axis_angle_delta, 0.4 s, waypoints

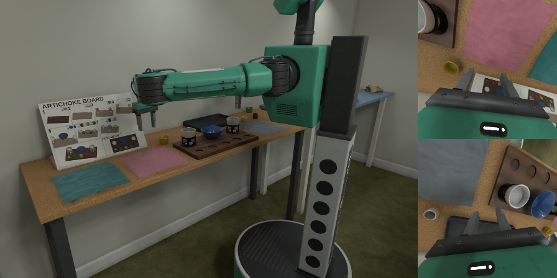R 472 -258 144, -9 24 -97, -20 95 26, 39. L 651 308 138, 0 -1 -100, 17 98 -1, 62. Base. Camera -270 1142 523, 53 -77 -35, -83 -56 -1

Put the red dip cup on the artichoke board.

right position: -2.5 -9.4 0.0; rotation: -0.42 -0.02 -0.91 10.4; gripper: 4.9
left position: 0.8 -4.1 -0.4; rotation: 0.18 0.08 -0.98 0.9; gripper: 6.7
base: 0.0 0.0 0.0
